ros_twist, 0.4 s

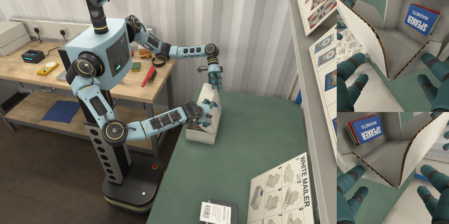R 560 -27 1069, 26 72 -64, 20 61 77, 79, tips 18 -48 131, 19 48 131, -19 47 131, -19 -48 131. L 560 179 1069, 25 -73 -64, -18 61 -77, 80, tips 19 49 131, 19 -48 131, -19 -47 131, -19 47 131. Base. Camera 660 -866 1846, -26 69 -67, 95 29 -6

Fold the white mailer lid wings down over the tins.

right_twist: {linear: {x: -0.006, y: 0.023, z: -0.005}, angular: {x: 0.00, y: -0.02, z: 0.00}}
right_gripper: {position: 0.079}
right_thumb: {thumb_x: 0.000, thumb_y: 0.000, thumb_z: 0.000}
right_index: {index_x: 0.000, index_y: 0.000, index_z: 0.000}
right_middle: {middle_x: 0.000, middle_y: 0.000, middle_z: 0.000}
right_ring: {ring_x: 0.000, ring_y: 0.000, ring_z: 0.000}
left_twist: {linear: {x: -0.003, y: -0.010, z: -0.004}, angular: {x: -0.01, y: -0.03, z: 0.00}}
left_gripper: {position: 0.077}
left_thumb: {thumb_x: -0.001, thumb_y: -0.003, thumb_z: -0.001}
left_index: {index_x: 0.000, index_y: 0.000, index_z: 0.000}
left_middle: {middle_x: 0.000, middle_y: 0.000, middle_z: 0.000}
left_ring: {ring_x: 0.000, ring_y: 0.000, ring_z: 0.000}
cmd_vel: {linear: {x: 0.000, y: 0.000}, angular: {z: 0.000}}
